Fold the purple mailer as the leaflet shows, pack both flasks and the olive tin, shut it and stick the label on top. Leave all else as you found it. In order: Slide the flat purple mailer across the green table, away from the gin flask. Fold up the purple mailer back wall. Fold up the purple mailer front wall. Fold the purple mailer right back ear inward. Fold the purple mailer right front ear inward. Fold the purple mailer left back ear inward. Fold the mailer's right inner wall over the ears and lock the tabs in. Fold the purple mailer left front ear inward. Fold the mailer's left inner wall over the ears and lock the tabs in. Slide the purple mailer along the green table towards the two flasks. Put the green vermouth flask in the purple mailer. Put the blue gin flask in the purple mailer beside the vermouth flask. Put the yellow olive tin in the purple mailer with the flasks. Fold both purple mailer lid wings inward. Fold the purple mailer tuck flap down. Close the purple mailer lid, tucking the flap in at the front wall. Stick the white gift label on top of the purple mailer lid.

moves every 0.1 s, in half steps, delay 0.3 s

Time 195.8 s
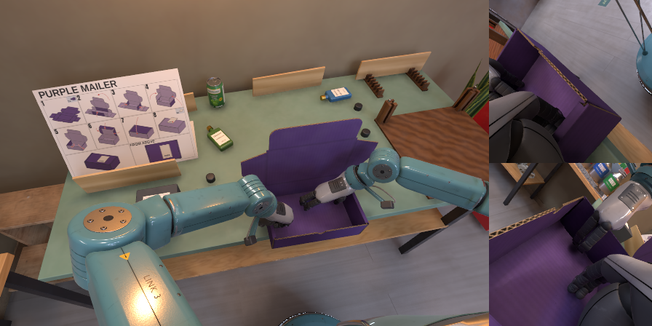C554 R552670341496599514401499485081t514498624i520593626m504595625e637614304 L512669325472595513405474485026t515473625i521432625m504434625e450582282

L491448505497498474500i499511501
L492448507496498472500i499517501
L483450507493500476500i499512500
L469456506490500483500i500506500
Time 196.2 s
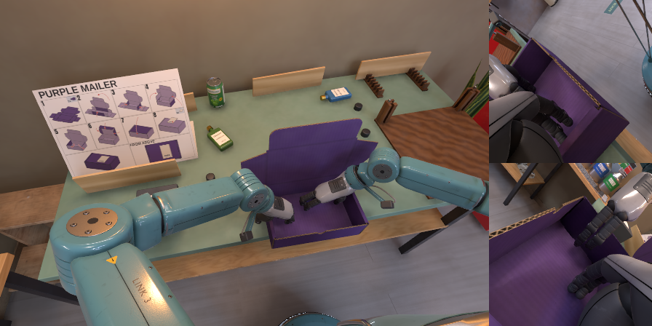C554 R552670341496599514401499485081t514498624i520593626m504595625e637614305 L512660325482598512403484485059t515486625i522404625m504420625e445579277

L464472504489500488500i500502500
L466496501492500493500
L474514499495500498500e496502493
L487524501e501502502
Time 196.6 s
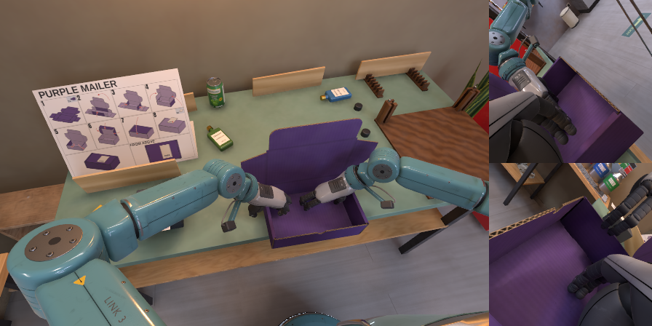C554 R552670341496599514401499485081t514498624i520593626m504595625e637614305 L508650326498600507401499485053t515487625i521419625m504420625e440577271

L495528503
L494532501
L491534500
L490532499m500497503
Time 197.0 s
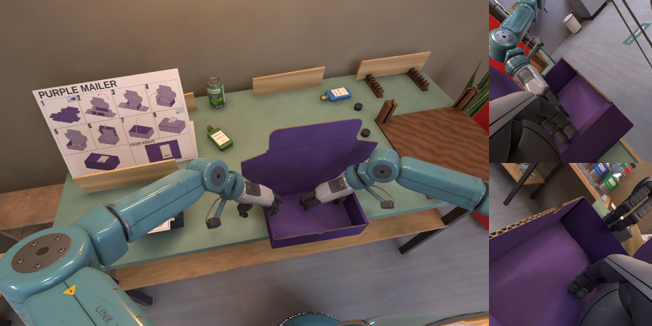C554 R552670341496599514401499485081t514498624i520593626m504595625e637614305 L504652325500600504401501485052t515487625i521420625m504421624e440578271

Lm499497504
hold
Lm499496505
Lm499495506
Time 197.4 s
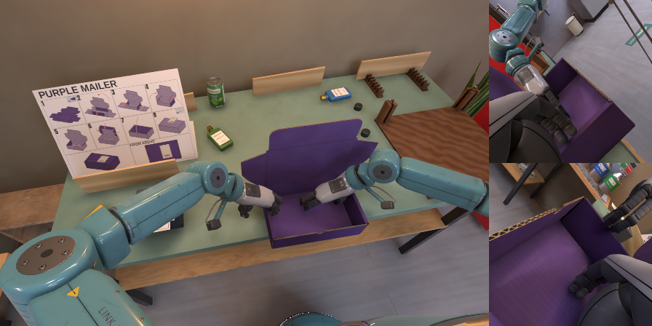C554 R552670340497599514401499485081t514499624i520594626m504595625e637614305 L504653326502600505401503485052t515487625i521419625m505421622e440579270

L490528499495498507500i500501500
Lm499494506
hold
R498506501e498492505 L490518499m498493505
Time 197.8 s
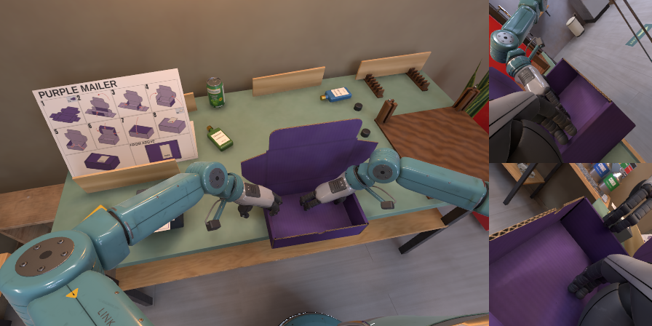C554 R552670340497599514401499485081t514499624i520594626m504595625e637614305 L504652326502600505401503485052t515487625i521419625m505422624e440579270

R495490503502498495500 L487492498495496507500
R482480508507496496500 L480472497497488506500
R468480513518494499500t500499500i501501500m500501500 L468458495501476506500
R461490513524490502500 L457454490505466504500m501503498
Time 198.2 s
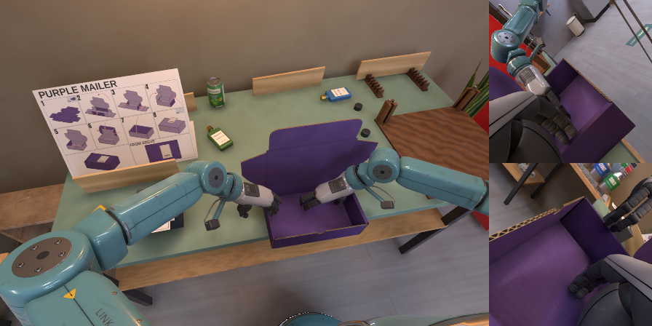C554 R552670341498599514401500484082t515498625i520595626m504595625e637613306 L503651325501600504401502484053t515487625i521420625m504417628e439578269

R459498514527490503500 L454460487506464503500m501504497
R462502514524492502500 L458470491504468503500m501504497
R472502511519494501500 L469478494503476501500
R482500505512496500500 L480486497503484501500
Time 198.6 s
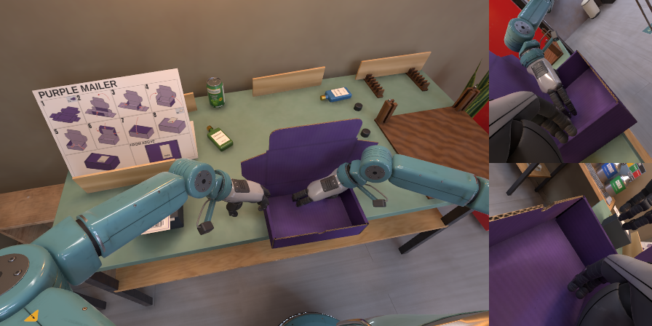C554 R544667344496595529402502478083t515497624i521595626m504596625e632613307 L495642323497600507407500463053t515487625i521420625m504418627e433571259

R492500502505498502500 L492494498
R498502501
hold
hold
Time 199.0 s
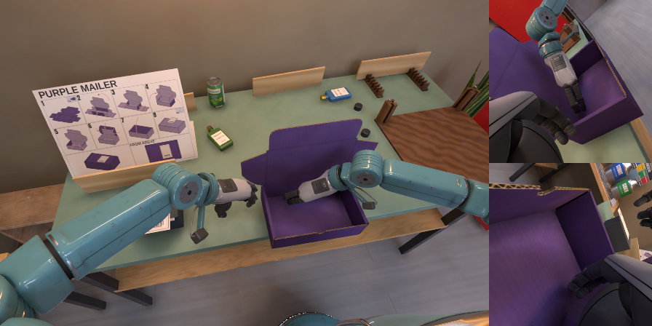C554 R539667346494592538403504475083t515497624i521595626m504596625e629613307 L490639323496600508413500451052t515487625i521420625m504420626e430569254

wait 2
R503500496 L501502497 B501500500
R502500492 L502502492 B503500500
R505502488 L504500486 B506501500
R505502484 L505500484 B509501500
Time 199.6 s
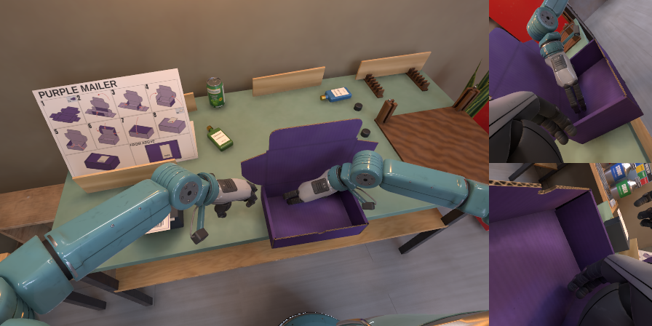C554 R540667346493592538403503475083t515497624i521595626m504596625e630613307 L490639323496600508413500451052t515487625i521420625m504420625e430569254

R505502481 L505502481 B510501500
R508500477 L508502477 B512501500
R508500473 L508500473 B513501500
R507502471 L508502473 B514501500
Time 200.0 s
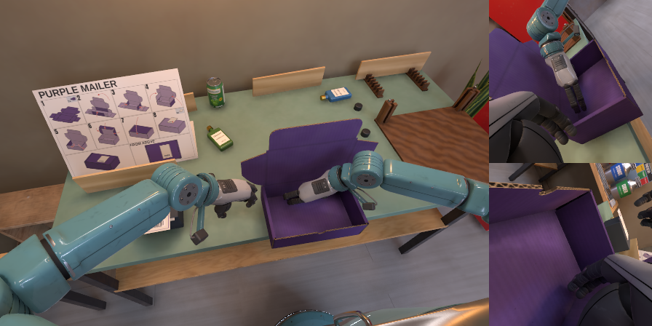C554 R539667346494592538403503475083t515497624i521595626m504596625e631614309 L490639323496600508413500451052t515487625i521420625m504420625e429569255

R509502472 L509502472 B515502500
R511500471 L508500470 B515502500
R508500470 L508500470 B514501500
R508500473 L509500472e498494488 B513501500
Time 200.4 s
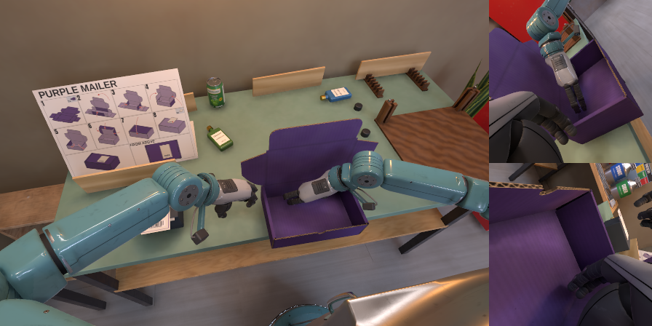C554 R540667346493592538403503475083t515497624i521595626m504596625e633616313 L490639323496600508413500451052t515487625i521420625m504420625e426569257

R509500475 L509500475 B512502500
R506502478 L506500478 B511501500
R504500482 L505502481 B510501500
R506500485 L504500486 B507501500
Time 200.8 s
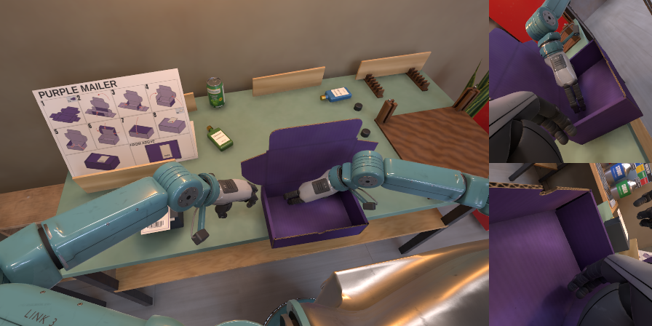C554 R540667346493592538403503475083t515497624i521595626m504596625e634617316 L490639323495600508413500451052t515487625i521420625m504420625e423568260

R504500491 L504500491 B505501500
R501500493 L502500495
hold
hold
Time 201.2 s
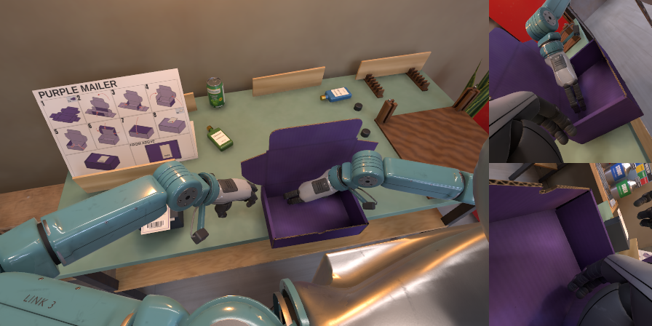C554 R540667346494592538403503475083t515497624i521595626m504596625e634618318 L490639323496600508413500451052t515487625i521420625m504420625e422568261

hold
hold
R499500503 L497500504
R496500518 L490498519500496500500
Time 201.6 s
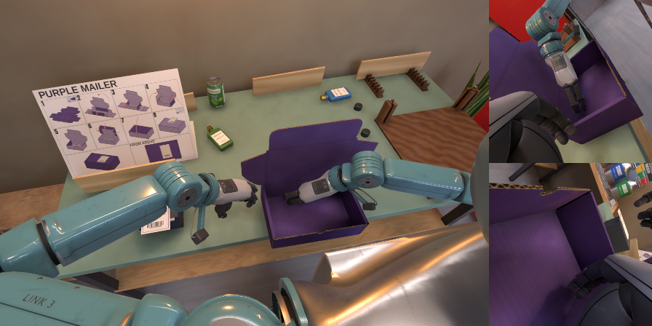C554 R540667346494592538403503475083t515497624i521595626m504596625e634618317 L490639322496600508413500451052t515487625i521420625m504420625e422568261

R491500537 L480496541500490500500
R490500552 L470494561500484500500
R489500559 L464492571500482500500
R489500561500498500500 L464492571500484500500
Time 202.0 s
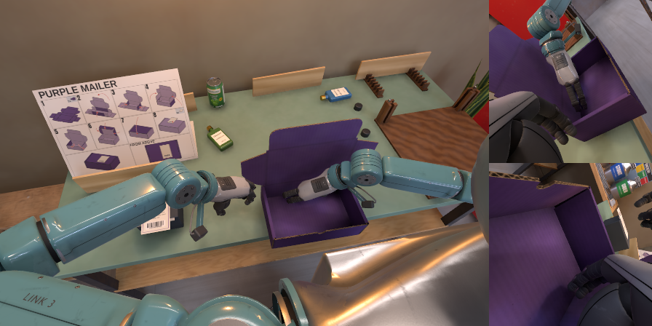C554 R539667349493592538403503475083t515497624i521595626m504596625e633617319 L488638327495600508414500448052t515487625i521420625m504420625e422568263

R487500562 L467492564500484500500
R487500562 L474494551500488500500
R489500561500498500500 L483496535500492500500
R489500561 L489498518
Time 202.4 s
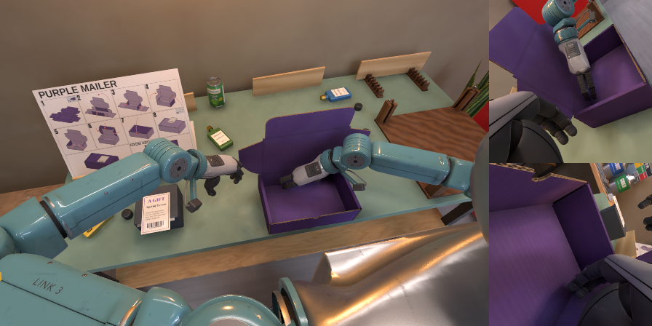C554 R536667362493592538403503474083t515497624i521595626m504596625e627614325 L480637341495600507421500438052t515487625i521420625m504420625e424568269

R489500561
R490500552502500499500 L500500500
R493498541
R497500523
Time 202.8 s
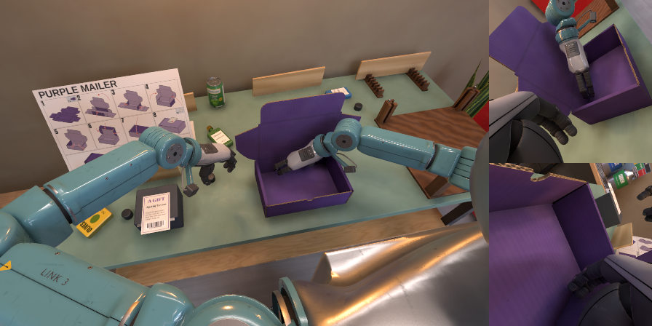C554 R534667376493592538404503473083t515497625i521595626m504596625e619610329 L478636346495600506424500435052t515487625i521420625m504420625e424569271

R498500508
hold
hold
hold
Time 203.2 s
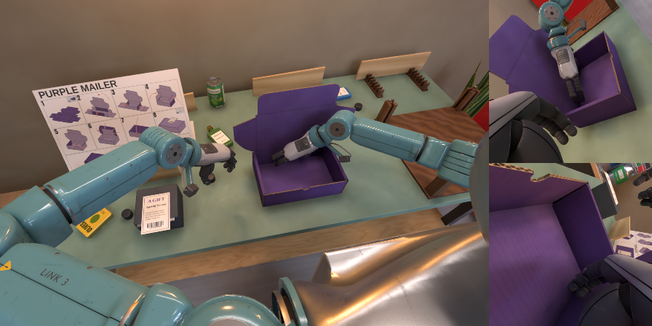C554 R532667381493592538404504473083t515497625i521595626m504596625e614608331 L478636346494600506424500435052t515487625i521420625m504420625e424569271

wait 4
R502472487 L481506515505500504500t500506500i500494500m500494500
R505444476 L461514533511500508500t500511500i500488500m500489500
R506428469 L449520552516500512500t500516500i500484500m500484500e505502513
R511424466 L442522565518502515500t500515500i500486500m500485500e508504523
R528428468497506502500 L450520579519502517500e515508540
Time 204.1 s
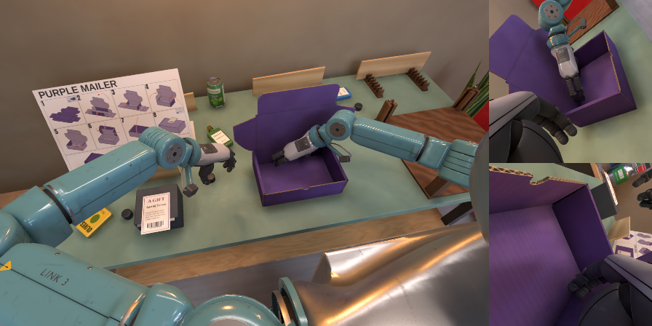C554 R533663380493592538404504473083t515497625i521595626m504596625e618607331 L475637348492599509424500435058t515490625i521417625m504417626e424569271

R551440472492514502500 L469520588520502516500e523512553
R576458480488524502500 L493512598521502518500
R596476487485530502500 L512508599521502518500
R605484491485532502500 L524504599520502516500
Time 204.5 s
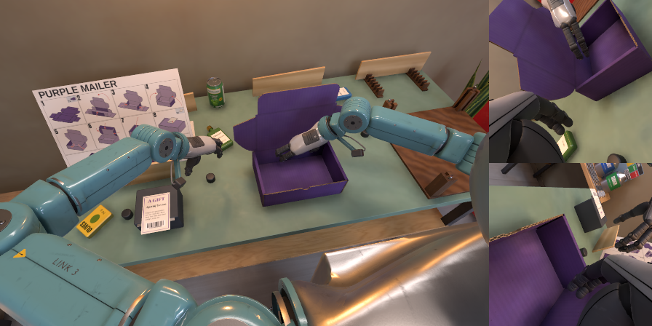C554 R537648372494593537403503477083t515497625i521595626m504596625e629604332 L464642364482596521423500436091t515507625i521400625m504400626e428571279

R607486490486532503500 L526502600520502516500
R604484490484534504500 L529504601520500516500
R605484491483534503500 L529508596520500516500
R605484491485532502500 L525526580517502514500
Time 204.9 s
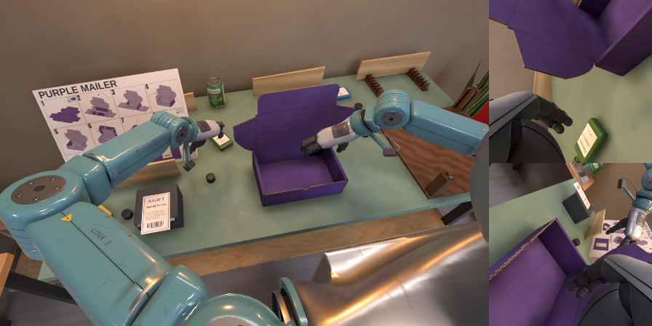C554 R558642369500596529400500498083t515497625i521595626m504596625e648602325 L466643385472589536422500438092t515507625i521400625m504400626e437574294

R604486490485532502500 L518544561512502509500
R595486490486530503500 L511550535507500505500
R586488493488526502500 L504544511
R564490496491520500500 L501526502
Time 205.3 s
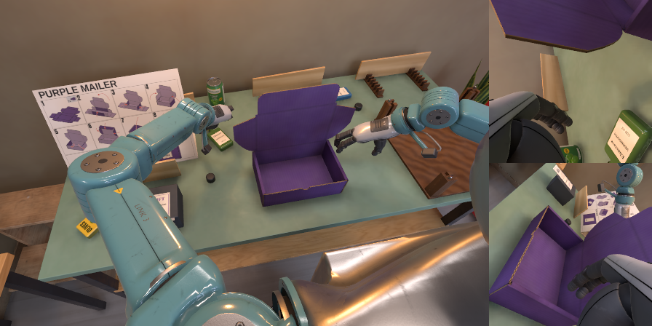C554 R581639367503598518403499523083t515497625i521595626m504596625e665596315 L471647404463581546421500438092t515507625i521400625m504400626e451581306

R544494496493514499500 L500510500
R521498497
R506500499
R501500502500500500500
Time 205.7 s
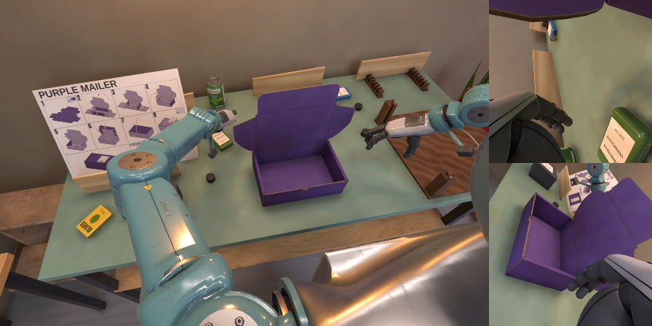C554 R597636365504600509408500540083t515497625i521595626m504596625e675588308 L472654407462579548421500438092t515507625i521400625m504400626e455585308

hold
R500500500 L500504500t500499500i500503500m500502500
L501524502t500493500i500505500m500508500e515508506
L501548502t500491500i500505500m500509500e528520509
L501554502t500497500i500505500m500504500
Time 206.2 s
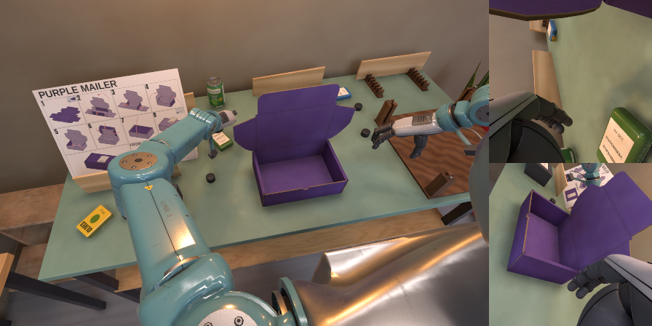C554 R599636365504600508409500542083t515497625i521595626m504596625e675588307 L471654407462579548421500438091t515506625i521401625m504400626e455585308

L501548502t500498500i500504500m500503500
L500542500i500501500m500501500
L500536500t500492501i500503501m500503500
L498522501t500498500i500501500m500501500
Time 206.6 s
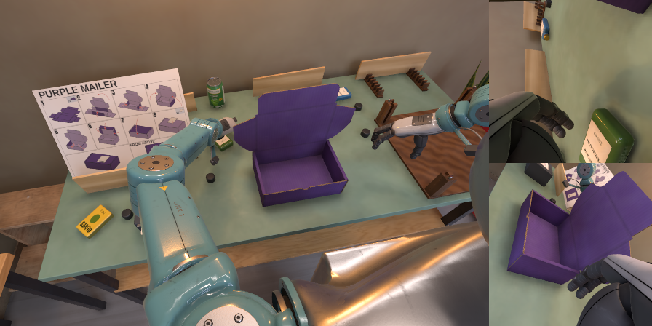C554 R599636365504600508409500542083t515497625i521595626m504596625e675588307 L472665408462579548421500438077t515500625i521408625m504407626e461591309

L500508500t500498500i500503500m500501500
Lt500492500i500507500m500504500
Lt500501499i500499500m500500499
L498500501t500497500i500502500m500502500
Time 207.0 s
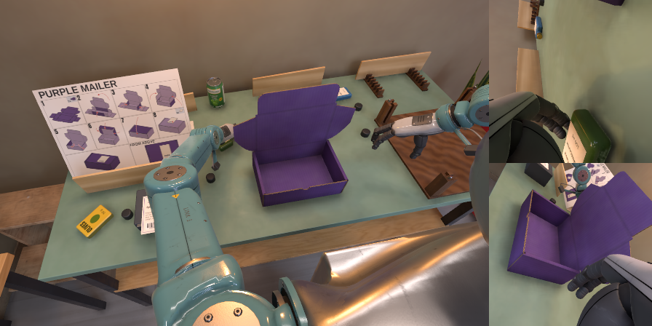C554 R599636365504600508409500542083t515497625i521595626m504596625e675588307 L472670408462579548421500438071t515496625i521410626m504409626e465596309

Lt500505499i500496499m500498500
Lt500498499i500503499m500505500
Li500504500
Lt500496500i500506500m500505500
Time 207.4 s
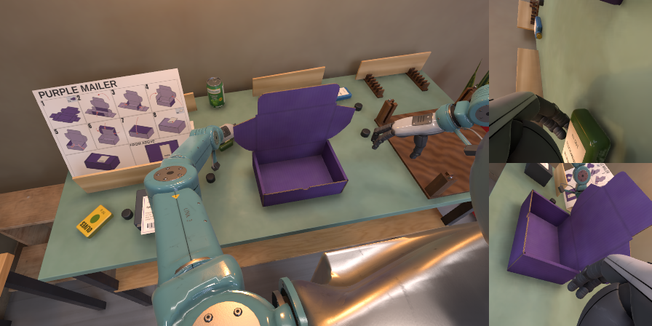C554 R599636365504600508409500542083t515497625i521595626m504596625e675588307 L471670408462579548421500438067t515494625i521412626m504411625e465596309

Lt500495500i500506500m500505500
Lt500494500i500505500m500505500
Li500505500m500505500
Lt500499500i500501500m500501500
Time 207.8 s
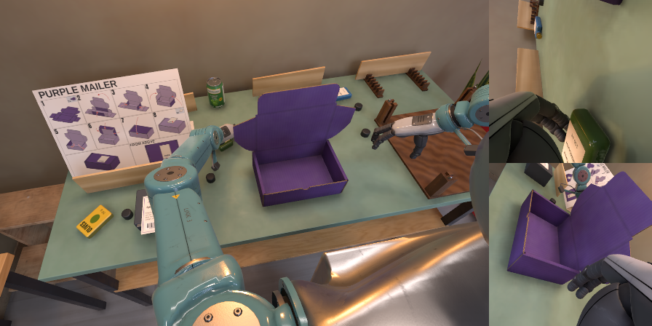C554 R599636365504600508409500542083t515497625i521595626m504596625e675588307 L472670408462579548421500438059t515491624i521417625m504417625e466596309

Lt500492500i500505500m500502500
Lt501484499i500509499m500504499
Lt501479497i499513498m500506498
hold
Lt501479497i499514498m500508499
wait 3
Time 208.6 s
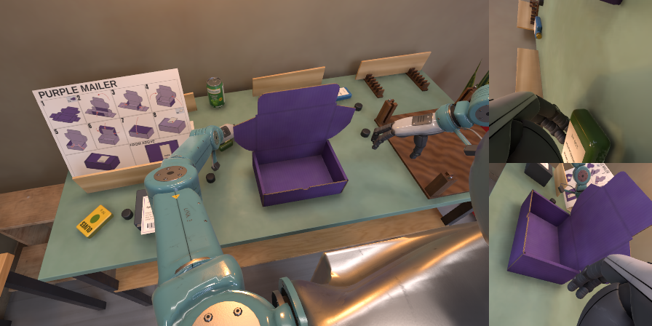C554 R599636365504600508409500542083t515497625i521595626m504596625e675588307 L472670408462579548421500438053t515487624i521420625m504419625e466596309

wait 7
L500486500
L501462502
L500446500
L501448497e465444503
L499462498e479462503
L500482500e491484500
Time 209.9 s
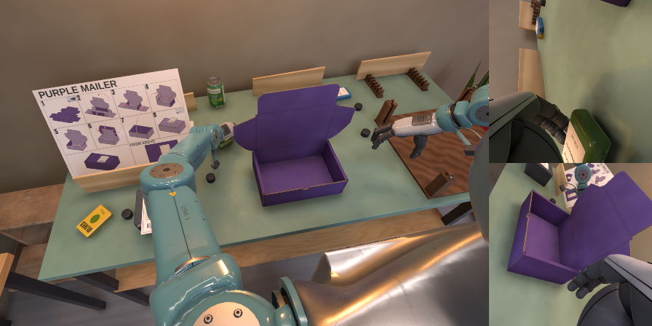C554 R599636365504600508409500542083t515497625i521595626m504596625e675588307 L472665408462579548421500438053t515487624i521420625m504420625e460590309

Le497496499
hold
L500498500
hold
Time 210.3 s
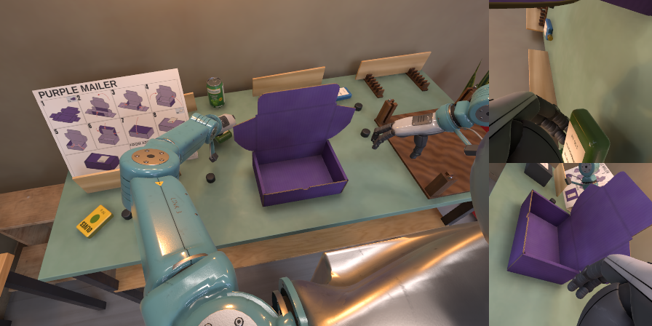C554 R599636365504600508409500542083t515497625i521595626m504596625e675588307 L472659408462579548421500438053t515487624i521420625m504420625e458585310

L497492486500502500500
L488478458500504500500
L478466432500508500500
L473456414500510500500
